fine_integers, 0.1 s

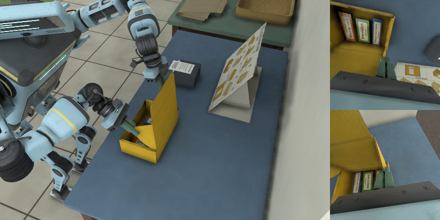R 595 -114 948, 75 6 -66, 8 -100 0, 3. L 605 119 959, 30 -1 -95, 7 100 1, 2. Base. Camera 937 -680 1755, -26 63 -73, 93 37 -1
59541,-11419,94765,-28359,-1098,-12740,277,60542,11881,95934,1000,28367,-57,243,0,0,0

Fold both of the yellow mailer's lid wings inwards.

58502,-10780,93647,-28051,1459,-14804,0,59262,11168,95078,-1351,27040,43,20,-4,5,-1
